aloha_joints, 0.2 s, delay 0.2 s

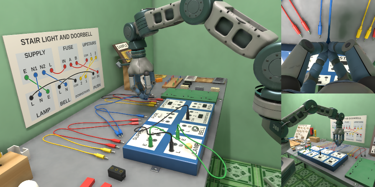R joints -8 61 50 61 9 75 103, 495 -373 98, -9 5 -99, -96 -27 8, 1, tips 0 -12 158, 13 0 159, 0 8 157, -9 0 157. Torso joints 571. Base. Camera 651 449 396, -16 -93 -33, -98 18 -5
[-0.134, 1.058, 0.870, 1.060, 0.162, 1.305, 1.795, 0.01, 0.000, -0.012, 0.158, 0.013, 0.000, 0.159, 0.000, 0.008, 0.157, -0.009, 0.000, 0.157, 0.571, 0.000, 0.000, 0.000]

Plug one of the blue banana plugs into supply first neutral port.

[-0.456, 1.440, 0.588, 1.363, -0.151, 1.078, 1.939, 0.00, 0.000, 0.011, 0.144, -0.019, 0.000, 0.136, 0.000, -0.019, 0.137, 0.018, 0.000, 0.137, 0.571, 0.000, 0.000, 0.000]
